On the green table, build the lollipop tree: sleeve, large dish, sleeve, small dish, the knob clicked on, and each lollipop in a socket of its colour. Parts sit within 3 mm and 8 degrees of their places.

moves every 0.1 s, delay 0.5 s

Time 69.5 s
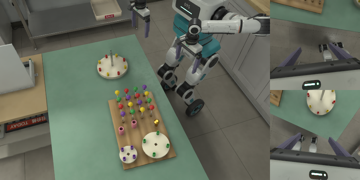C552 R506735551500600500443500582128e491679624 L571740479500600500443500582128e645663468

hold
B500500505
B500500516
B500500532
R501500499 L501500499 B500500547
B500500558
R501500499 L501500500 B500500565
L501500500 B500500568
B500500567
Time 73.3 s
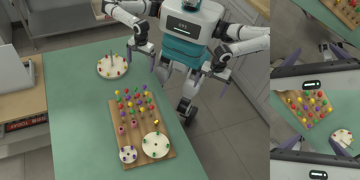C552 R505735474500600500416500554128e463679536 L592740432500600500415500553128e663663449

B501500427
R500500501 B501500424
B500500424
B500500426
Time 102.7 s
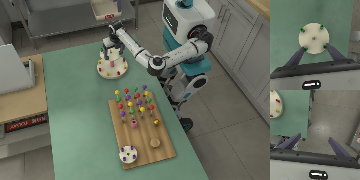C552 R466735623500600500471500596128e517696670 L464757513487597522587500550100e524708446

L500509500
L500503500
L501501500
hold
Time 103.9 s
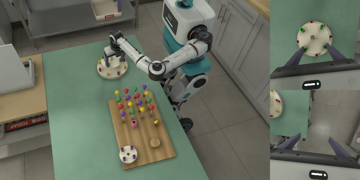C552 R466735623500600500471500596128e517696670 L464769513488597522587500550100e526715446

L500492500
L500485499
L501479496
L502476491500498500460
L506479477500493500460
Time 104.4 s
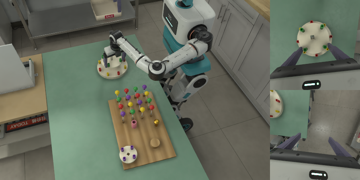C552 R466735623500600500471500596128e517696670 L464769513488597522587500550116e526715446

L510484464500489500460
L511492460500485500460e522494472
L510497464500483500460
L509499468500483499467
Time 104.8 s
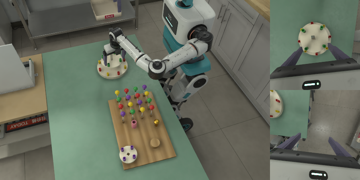C552 R466735623500600500471500596128e517696670 L465760511487597522586500551116e526711445

L507500471500482499500
L507501474500482500500
L507501476500482500500
L506501476500482499500
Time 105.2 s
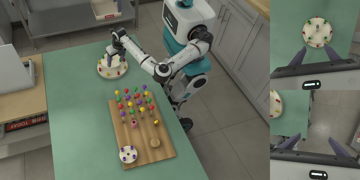C552 R466735623500600500471500596128e517697670 L469756497483597519575500566076e535709433

L505501477500483499500
L505500478500483500500
L506500479500482500500
L506501480500482500500
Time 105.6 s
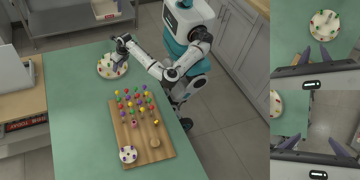C552 R466735623500600500471500596128e517697670 L472756483478597514552500586042e543709426

L505501479499482500500
L506501479499482499500
L506500480500482499500e510496494
L505500480500482500500
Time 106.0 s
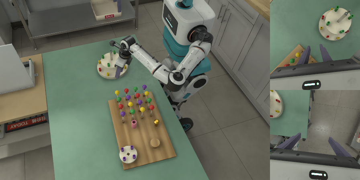C552 R466735623500600500471500596128e517697670 L474756474475597508530499595042e548709422

L505501481500483500500
L506501481500483500500
L506500480500482500500
L506500480500482500500
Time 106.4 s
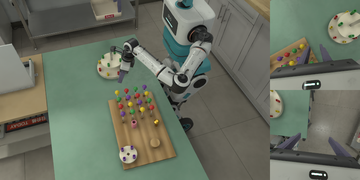C552 R466735623500600500471500596128e517696670 L477756464475597500499500600042e553709420

L506501481500482500500
L506501480500482500500
L506500480500482500500
L507500480499483499500
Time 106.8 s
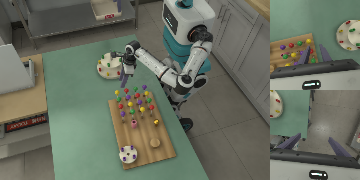C552 R466735623500600500471500596128e517696670 L479756456475597494475500597042e556708418

L507501480499483499500
L507501479500482500500
L507500478500482500500
L507500478500482500500e507496497
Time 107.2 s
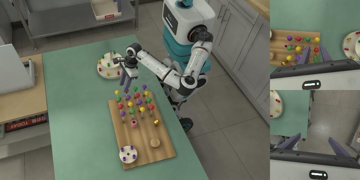C552 R466735623500600500471500596128e517696670 L482756447478597487446499584042e559708416

L507501478500482500500
L508501477500482500500
L508501477500483500500
L509501475499483500500
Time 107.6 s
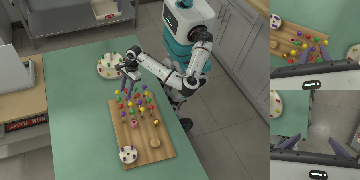C552 R466735623500600500471500596128e517696670 L486757437483597481426500567042e562708415

L510502472499482500500
L511504468500482500500
L511508466500483500500
L511517467500485500500
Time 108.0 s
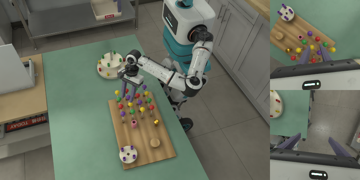C552 R466735623500600500471500596128e517696670 L488757428488597478412500547042e565708414

L510525470500488500500
L506525481499494500500
L502520493499498500500
L501511499
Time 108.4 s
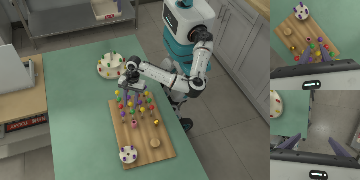C552 R466735623500600500471500596128e517696670 L493758415494597475402500521042e568708413

hold
hold
hold
L500506500
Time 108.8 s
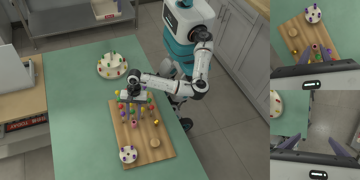C552 R466735623500600500471500596128e517696670 L496768405498597475400500507042e572711412

L501512499e504499499
L502516499
L500517500
L500517501
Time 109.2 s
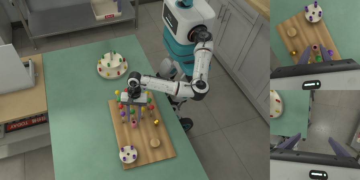C552 R466735623500600500471500596128e517696670 L497770405498597474400500507042e572711412

L500515501
L500508500
hold
hold
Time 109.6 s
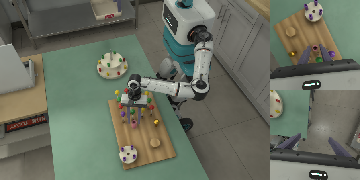C552 R466735623500600500471500596128e517696670 L497775404498597474400500507042e572712412

L500500500500500500477
hold
hold
hold
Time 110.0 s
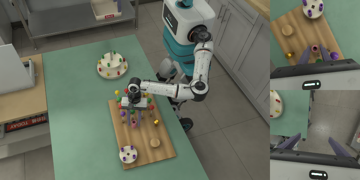C552 R466735623500600500471500596128e517696670 L497780405498597474400500507042e573714412

hold
hold
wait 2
L500500500500500500504
hold
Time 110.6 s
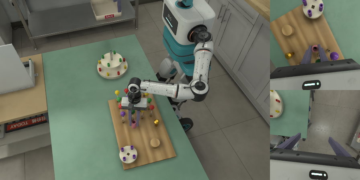C552 R466735623500600500471500596128e517696670 L497781405498597474400500507027e573714412

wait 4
L500492500
L500482500
L500469500
L500459501
L499454503500501500500
L497455508500502500500
L493461521500504500500
L489469534500507499500e481489505
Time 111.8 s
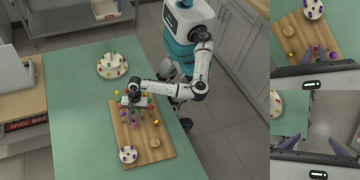C552 R466735623500600500471500596128e517696670 L497775405498597474400500507027e573712412

L486478542500511499500e479489506
Re500501500 L484485546500515500500e480487507
L484490546501517500500e482489507
L485492543501517500500e484487507
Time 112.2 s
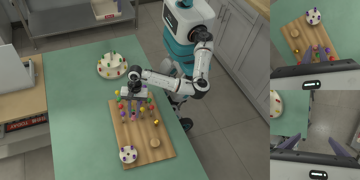C552 R466735623500600500471500596128e517696670 L495754409496597474401499510027e569707413

L486494540501517500500e484486508
L487495537500518500500
L488495536500518500500
L488494535501517500500
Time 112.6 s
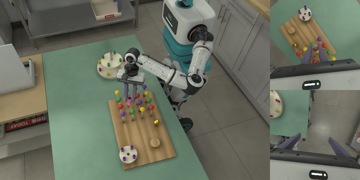C552 R466735623500600500471500596128e517696670 L490746426493596475404500528027e560701416

L488494534501518500500
L488495533500518500500
L489495532500517500500
L489495533501517500500
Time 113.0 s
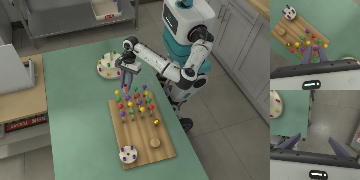C552 R466735623500600500471500596128e517696670 L484744444486597478415500553027e553697420

L489495533501518500500
L489495533500518500500e485493513
L489495534500517501500
L488494535500517501500
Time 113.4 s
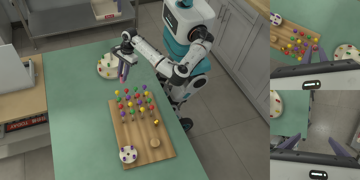C552 R466735623500600500471500596128e517696670 L478741460481597483434500575027e545696424

L488494536500518500500
L488494538501518500500
L487493541501518500500
L486493544500517500500
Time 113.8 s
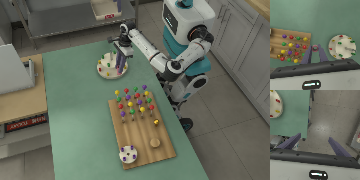C552 R466735623500600500471500596128e517696670 L474739473478597488454500589027e538694430

L485493548500516501500
L485495549500514501500e480493534
L485500547500511501500e482493535
L487506542501507501500
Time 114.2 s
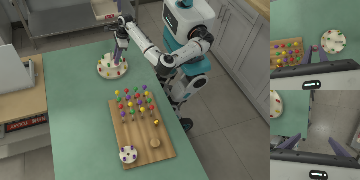C552 R466735623500600500471500596128e517696670 L469736490475597495480500598027e530693440

L491511528501504501500
L495513513
L498508504
L500503501500500500500
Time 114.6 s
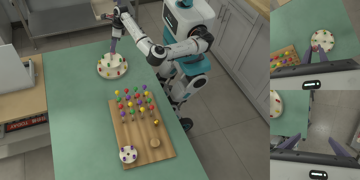C552 R466735623500600500471500596128e517696670 L461734514475597501505500600027e521690455

hold
hold
L500505500
L499511501499500501500
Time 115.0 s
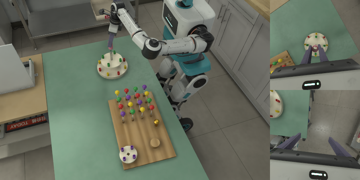C552 R466735623500600500471500596128e517696670 L459738522474597503508500600027e518692461

L499513501
L500511501
L500510499
L500509499
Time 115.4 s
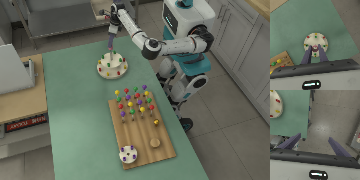C552 R466735623500600500471500596128e517696670 L459739522474597502508500600027e518693461

L500508500
L500508500
L500511500
L500514500
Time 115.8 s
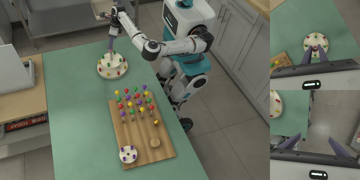C552 R466735623500600500471500596128e517696670 L459745522473596502508501600027e518695460

L500520500
L500525500
L500524500
L500520500501500500500e500507498
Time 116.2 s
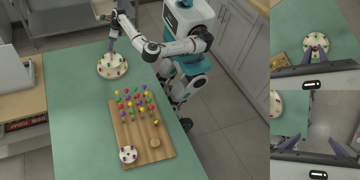C552 R466735623500600500471500596128e517696670 L459749522474596502508501600027e518698460

L500514500
L500508500
L500504500
hold
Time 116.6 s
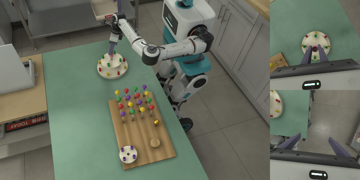C552 R466735623500600500471500596128e517696670 L458758522474596501508501600027e518703459

hold
L500500500500500500515
hold
hold
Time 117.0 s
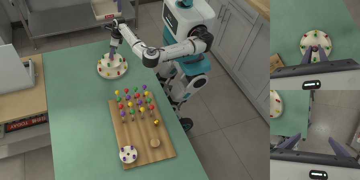C552 R466735623500600500471500596128e517696670 L458763522473596502508500600027e518705458

hold
L500499500
L500493500
L500485500
L500477501
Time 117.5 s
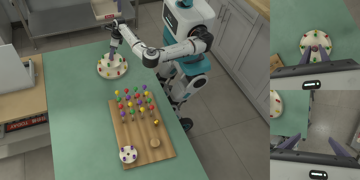C552 R466735623500600500471500596128e517696670 L458763522473596502508500600042e518705458

L500470499
L502466494
L503466486500500500537
L506475472500499500500
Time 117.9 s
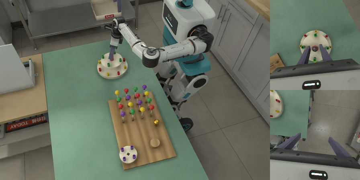C552 R466735623500600500471500596128e517696670 L458759522473596502508500600042e518703458

L510485459
L511495452500498499500e520498465
L512502450e525501462
L512505450499498500500
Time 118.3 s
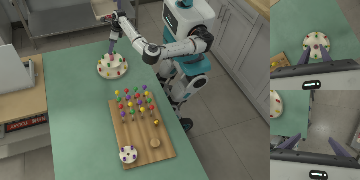C552 R466735623500600500471500596128e517696670 L459744518473596502508500600042e519697457

L512507449499497500500
L511507449500497499500
L511507449500497499500
L512507450500496500500
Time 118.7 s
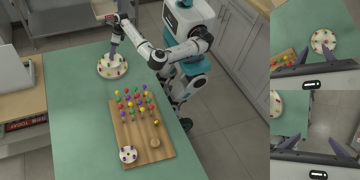C552 R466735623500600500471500596128e517696670 L464742499474596502506500600079e528696442

L512507450499496500500
L512507449499496499500e531503480
L512506449500496499500e532501482
L512507449500496499500e530501485
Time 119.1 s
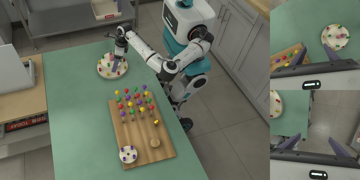C552 R466735623500600500471500596128e517696670 L469746474473596500501500600079e541700428

L511507449499496500500
L511506450499496500500
L512506449500496500500
L512506449500496500500
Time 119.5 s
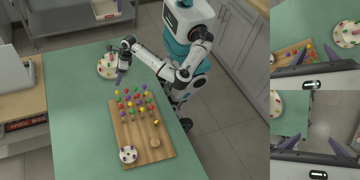C552 R466735623500600500471500596128e517696670 L475749451474597499495500600079e555702418

L512507449499496500500
L512507450499496500500
L511506450500496500500
L511506449500496500500
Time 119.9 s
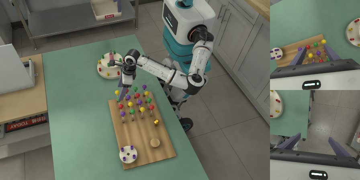C552 R466735623500600500471500596128e517696670 L479751431474597497490500599079e567703413

L512507449499496500500e509498498
L512507449499497500500
L512506450499498500500
L512508450499498500500
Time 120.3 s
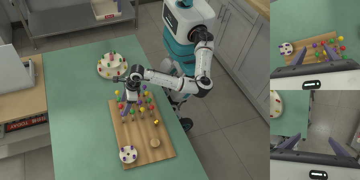C552 R466735623500600500471500596128e517696670 L485754406474597496484500599079e575705411

L511510451499498500500
L510514455499498500500
L508518461
L505518475
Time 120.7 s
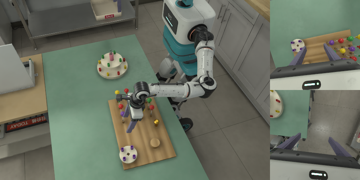C552 R466735623500600500471500596128e517696670 L490757383475597495480500598079e578705411

L502516488
L500509496
hold
hold
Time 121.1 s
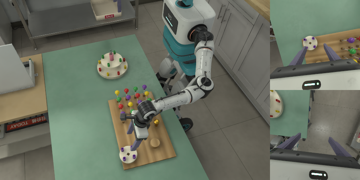C552 R466735623500600500471500596128e517696670 L495764365475597494478500597079e573706412

L500500500
L500501500
L500506500501499500500
L500512500
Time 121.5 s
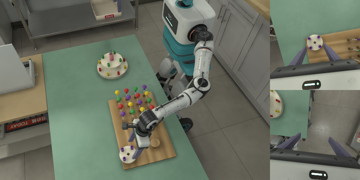C552 R466735623500600500471500596128e517696670 L495767363475597494478501597079e572707412

L500516500
L500517500
L500516500
L500514500
L500508500
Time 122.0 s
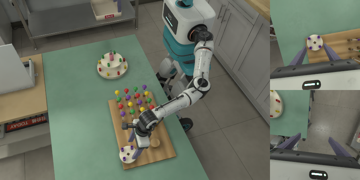C552 R466735623500600500471500596128e517696670 L495770363475597494477500597079e572708412

L500503500
hold
L500500500500500499476
hold
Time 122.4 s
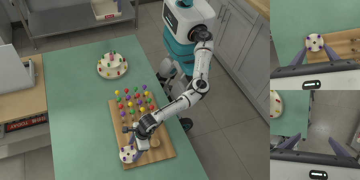C552 R466735623500600500471500596128e517696670 L495777363475597494477500597079e572711412

L500500500500500500500
hold
hold
hold
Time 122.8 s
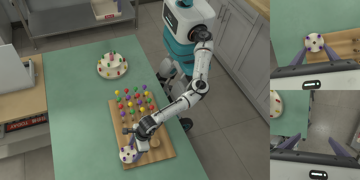C552 R466735623500600500471500596128e517696670 L495778363475597494477500597079e571711413

hold
hold
L500492500
L500482500e503490499
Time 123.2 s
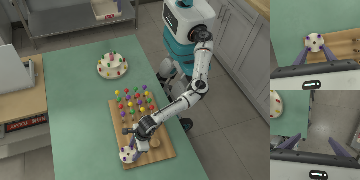C552 R466735623500600500471500596128e517696670 L495778363476597494477500597064e571711413

L500470502
L499462506
L496462518
L494468531500501500500
L492476542500502500500
L490483548501503500500
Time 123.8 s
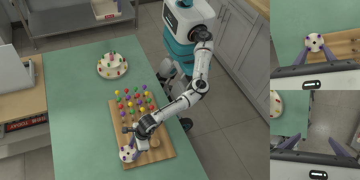C552 R466735623500600500471500596128e517696670 L495773363476597494477500597064e572708412

L490489551501504500500
L490492552501505500500e502498499
L490493551501505500500e498497499
L489493552501505500500e494498501
